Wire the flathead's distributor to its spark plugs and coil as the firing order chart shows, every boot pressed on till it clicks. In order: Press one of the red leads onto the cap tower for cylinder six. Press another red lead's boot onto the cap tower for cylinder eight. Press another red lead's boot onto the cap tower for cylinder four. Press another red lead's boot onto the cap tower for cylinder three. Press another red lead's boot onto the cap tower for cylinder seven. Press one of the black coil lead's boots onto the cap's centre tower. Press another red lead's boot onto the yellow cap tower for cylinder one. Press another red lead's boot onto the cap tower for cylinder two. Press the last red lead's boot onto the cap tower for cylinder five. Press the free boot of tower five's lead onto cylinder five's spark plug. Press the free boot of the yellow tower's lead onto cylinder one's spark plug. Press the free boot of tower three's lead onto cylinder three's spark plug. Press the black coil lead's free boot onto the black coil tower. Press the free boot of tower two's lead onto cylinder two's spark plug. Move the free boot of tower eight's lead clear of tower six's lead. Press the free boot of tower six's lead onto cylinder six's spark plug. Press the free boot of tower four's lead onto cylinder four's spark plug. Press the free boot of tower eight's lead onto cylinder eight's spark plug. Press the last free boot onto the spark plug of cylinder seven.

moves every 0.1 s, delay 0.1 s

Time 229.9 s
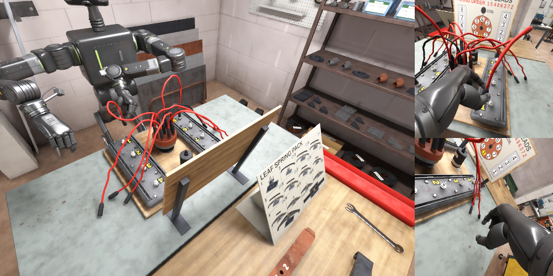C543 R374640380494598484591499459017t515524625i515570626m506543574r490540566l478539560e283600424 L407649430478573436406502534003t516466623i516442624m507455563r490458556l478459551e463610505

L494519484e487531496
L497516489e489525498
L499510494e493516499
L500504498e496508499
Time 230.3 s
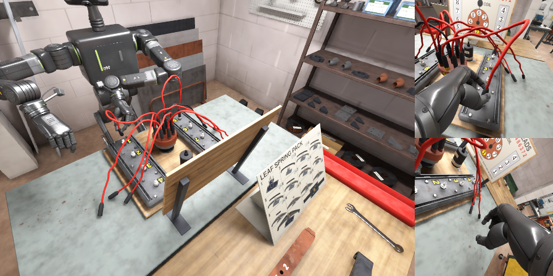C543 R374640380493598484591499459017t515524625i515570626m506543574r490540566l478539560e283600424 L405656424478572435406502533003t516466623i516442624m507455563r490458556l478459551e459621504

L500499500
hold
hold
hold
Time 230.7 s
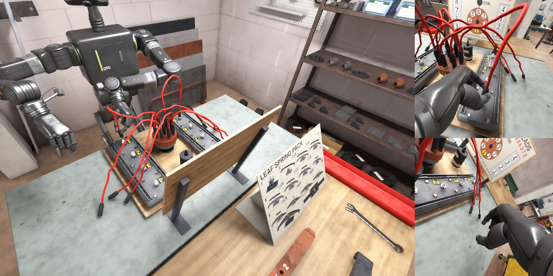C543 R374640380494598484591499459017t515524625i515570626m506543574r490540566l478539560e283600424 L405656424478572434406502533003t516466623i516442624m507455563r490458556l478459551e459621504

hold
hold
hold
L501499502
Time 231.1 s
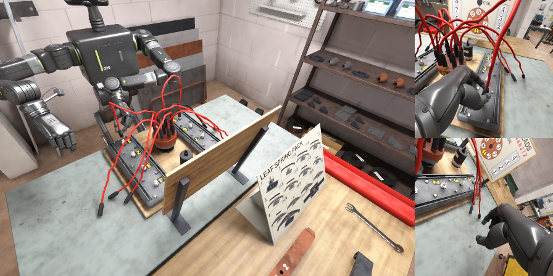C543 R374640380494598484591499459017t515524625i515570626m506543574r490540566l478539560e283600424 L405656424478572434406502533003t516466623i516442624m507455563r490458556l478459551e459621504

L502499502
hold
hold
hold
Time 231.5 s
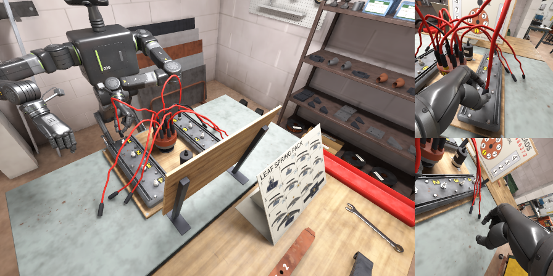C543 R374640380493598484591499459017t515524625i515570626m506543574r490540566l478539560e283600424 L405656424478572434406502533003t516466623i516442624m507455563r490458556l478459551e459621504

hold
hold
hold
hold
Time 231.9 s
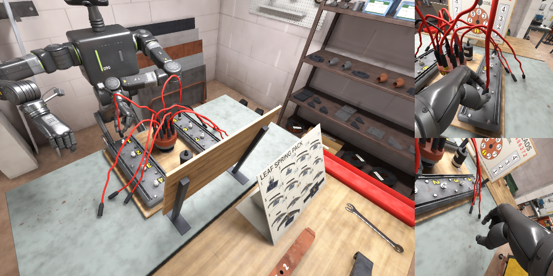C543 R374640380494598484591499459017t515524625i515570626m506543574r490540566l478539560e283600424 L405656424478572434406502533003t516466623i516442624m507455563r490458556l478459551e459621504

hold
hold
hold
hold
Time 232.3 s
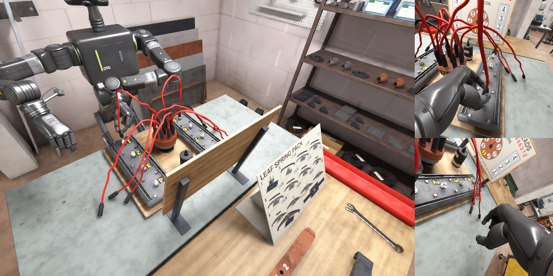C543 R374640380494598484591499459017t515524625i515570626m506543574r490540566l478539560e283600424 L405656424478572434406502533003t516466623i516442624m507455563r490458556l478459551e459621504

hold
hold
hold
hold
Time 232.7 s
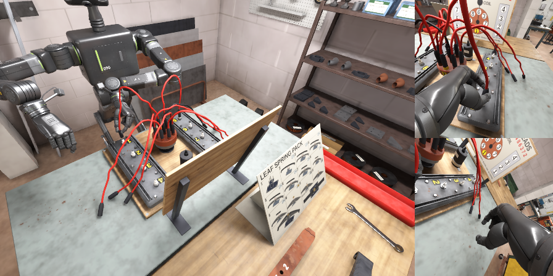C543 R374640380494598484591499459017t515524625i515570626m506543574r490540566l478539560e283600424 L405656424478572434406502533003t516466623i516442624m507455563r490458556l478459551e459621504

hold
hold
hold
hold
